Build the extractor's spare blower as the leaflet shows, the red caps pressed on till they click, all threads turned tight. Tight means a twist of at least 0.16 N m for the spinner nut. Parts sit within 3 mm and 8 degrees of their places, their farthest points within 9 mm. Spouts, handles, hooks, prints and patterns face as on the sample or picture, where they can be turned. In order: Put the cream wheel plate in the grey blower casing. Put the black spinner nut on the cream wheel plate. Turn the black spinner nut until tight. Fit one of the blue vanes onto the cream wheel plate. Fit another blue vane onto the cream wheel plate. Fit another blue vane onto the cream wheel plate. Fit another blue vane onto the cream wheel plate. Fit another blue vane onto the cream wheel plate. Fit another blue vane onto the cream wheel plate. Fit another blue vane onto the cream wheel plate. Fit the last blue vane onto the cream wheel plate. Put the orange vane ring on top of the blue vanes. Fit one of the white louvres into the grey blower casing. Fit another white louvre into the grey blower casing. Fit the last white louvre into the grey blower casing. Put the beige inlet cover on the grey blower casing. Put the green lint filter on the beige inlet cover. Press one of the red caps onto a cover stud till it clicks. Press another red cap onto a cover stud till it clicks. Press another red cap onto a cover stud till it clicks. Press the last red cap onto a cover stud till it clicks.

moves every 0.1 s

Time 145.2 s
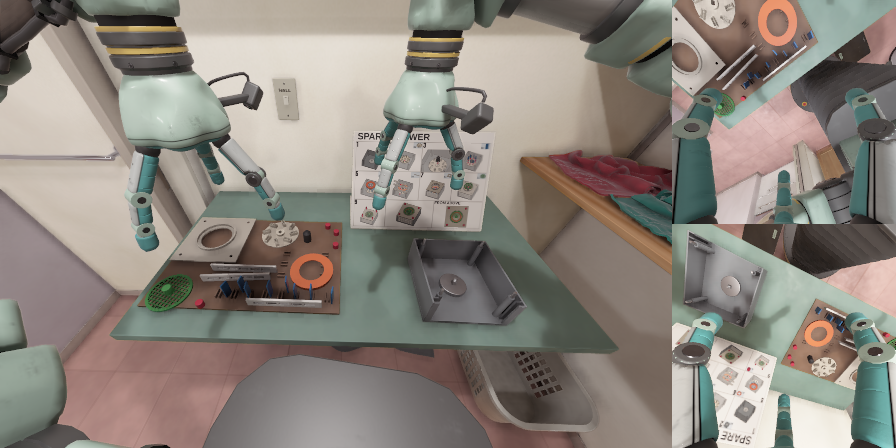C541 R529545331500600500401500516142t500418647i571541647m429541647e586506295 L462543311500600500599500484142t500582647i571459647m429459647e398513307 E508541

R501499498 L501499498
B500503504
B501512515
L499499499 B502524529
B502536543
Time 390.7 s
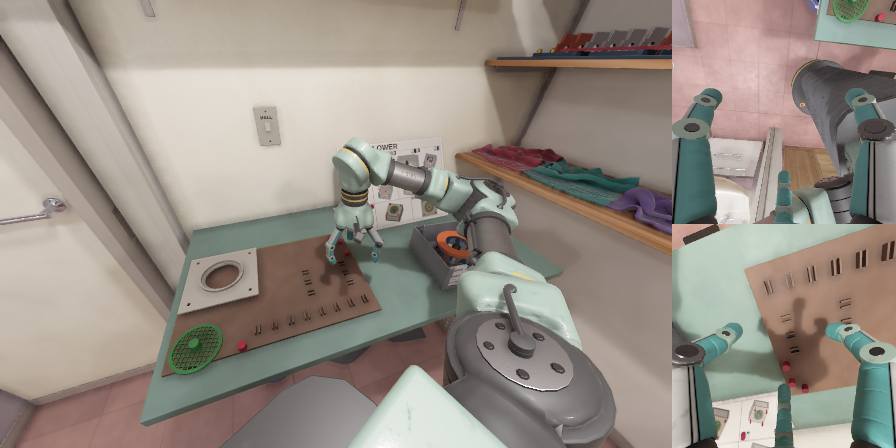C536 R510600358502600499410502544103t500440647i552530647m449530647e575561350 L402544240500600500559500581142t500582647i571459647m429459647e375516183 E458536

R434504499500481501500
R435504499500481501500
R435504499500481501500
R435504499501481501500
R435504499501481501500
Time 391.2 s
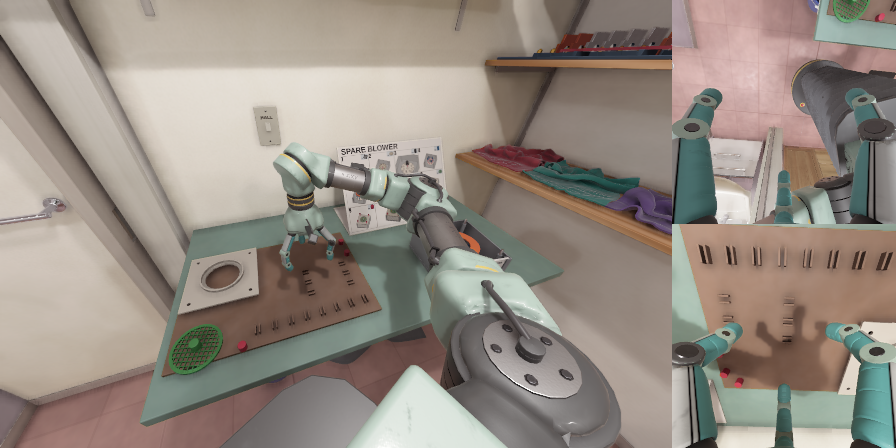C536 R483602358502600499402502518103t500440647i552530647m449530647e547562358 L402544240500600500559500581142t500582647i571459647m429459647e375516183 E458536

R435504499501481501500
R435504499500481501500
R435504499500481501500
R436504499500481501500
R436504499501481501500
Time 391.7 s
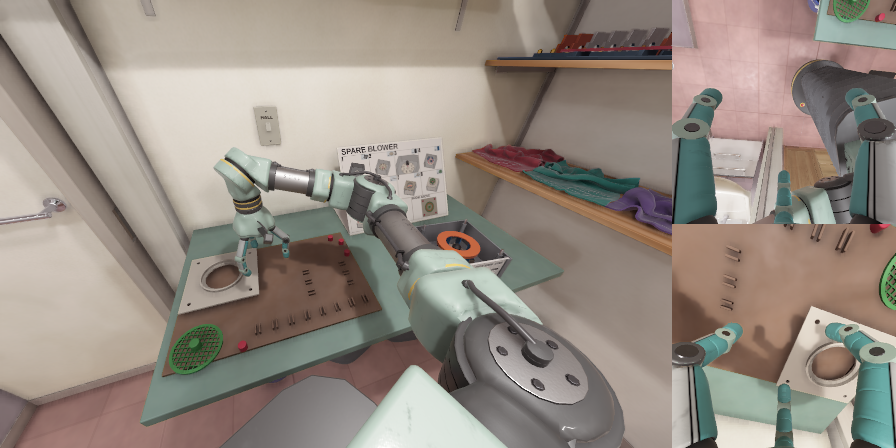C536 R450605359501600499401501486103t500440647i552530647m449530647e518560356 L402544240500600500559500581142t500582647i571459647m429459647e375516183 E458536

R436505499501481501500
R437509500501481501500
R442515500501482501500
R457520500501486501500
R475522499500490501500
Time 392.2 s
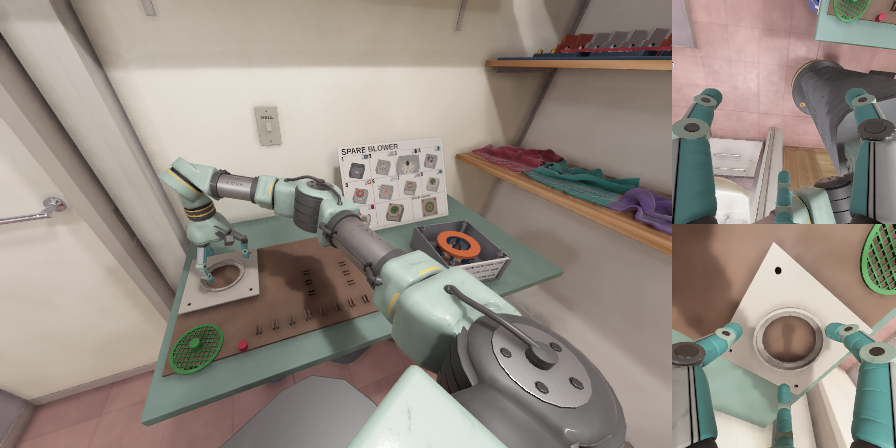C536 R423610359501600500409501458103t500440647i552530647m449530647e492559345 L402544240500600500559500581142t500582647i571459647m429459647e376516183 E458536

R490516500
hold
hold
hold
hold
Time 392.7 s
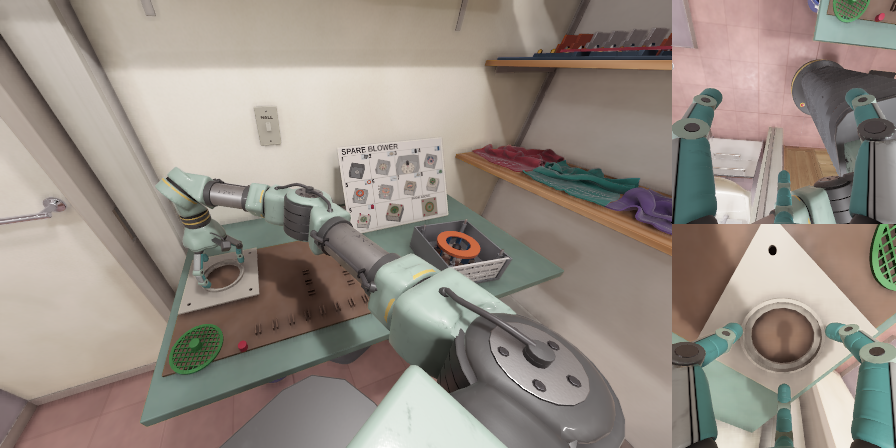C536 R420614359501600499411500455103t500440647i552530647m449530647e488561343 L402544240500600500559500581142t500582647i571459647m429459647e376516183 E458536

hold
hold
hold
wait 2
R503499500
R504499500
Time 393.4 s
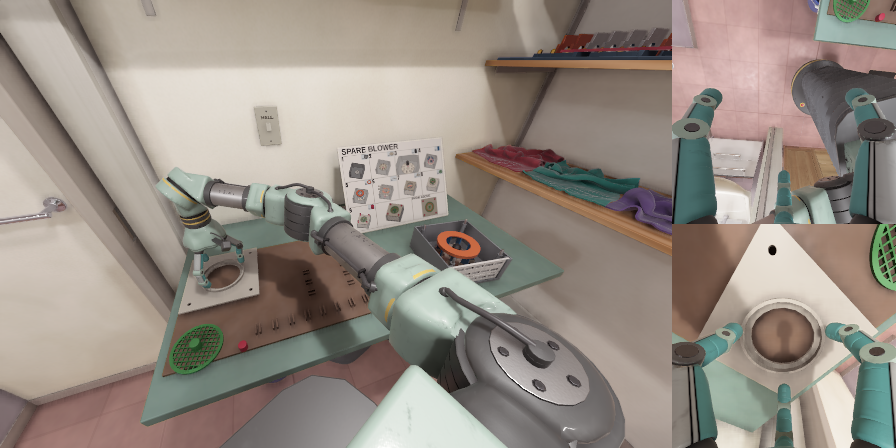C536 R420614359500600500411500455103t500440647i552530647m449530647e489561343 L402544240500600500559500581142t500582647i571459647m429459647e376516183 E458536

hold
hold
hold
R502506500
R503513501
R503516501
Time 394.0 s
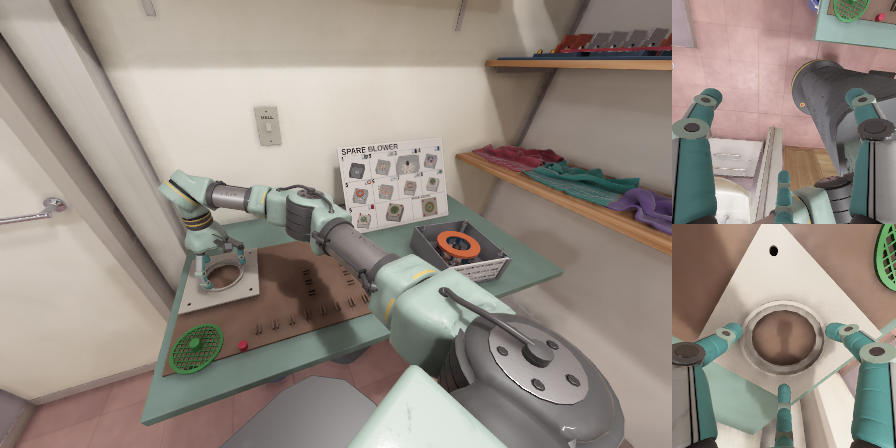C536 R421616360500600500411500455103t500440647i552530647m449530647e489562344 L402544240500600500559500581142t500582647i571459647m429459647e376516183 E458536

R502513501
R502507500
hold
hold
hold
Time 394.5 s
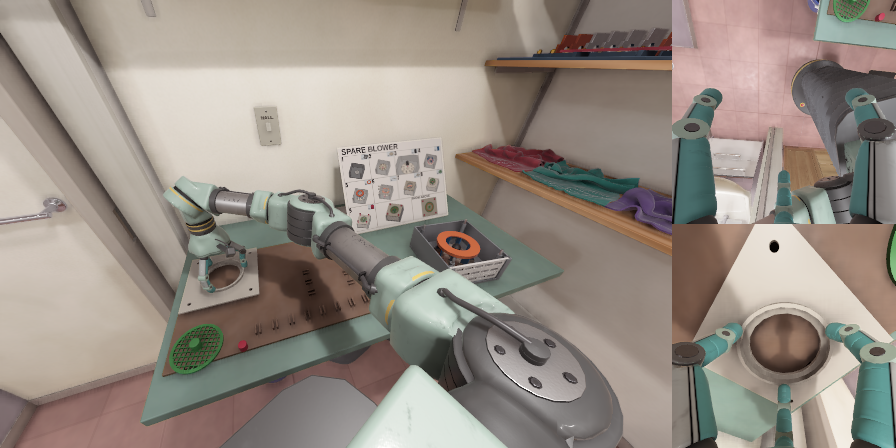C536 R421620360500600499411500455103t500440647i552530647m448530646e490565344 L402544240500600500559500581142t500582647i571459647m429459647e376516183 E458536

hold
Rt500508500i496498500m504497500
Rt500503500
Rm505497500
Rt500499500i496497500m505497500
Rt500498500i496497500m505497500
Rt500499500i495497500m501500500
Rt500505500i493496500m507496500
Rt500517499i479488498m522488498
Rt500528497i465480493m535480493
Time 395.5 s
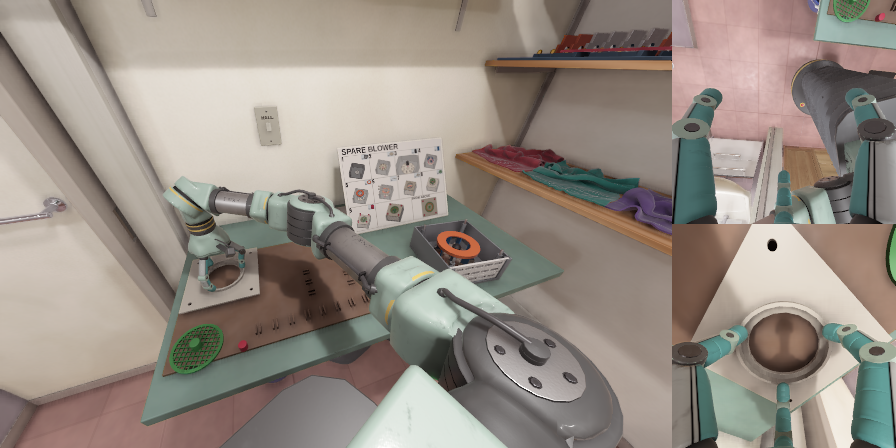C536 R421620360500600500411500455095t500446647i550527646m451527646e490565344 L402544240500600500559500581142t500582647i571459647m429459647e376516183 E458536

Rt500528495i461479490m540479490
hold
hold
R506489500
R511476501
R526464503
